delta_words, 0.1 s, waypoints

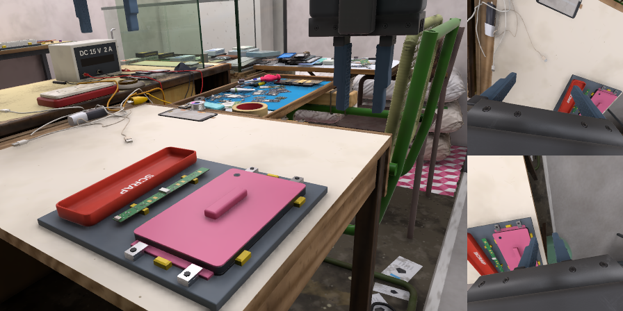R 140 111 428, 0 100 0, 85 0 -52, 30. L -236 20 743, 0 100 0, 88 0 -48, 110. Camera 253, -2 37 93, 100 6 0

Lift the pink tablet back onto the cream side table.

R left 70 down 19 ccw 3 L right 0 tipaway 0
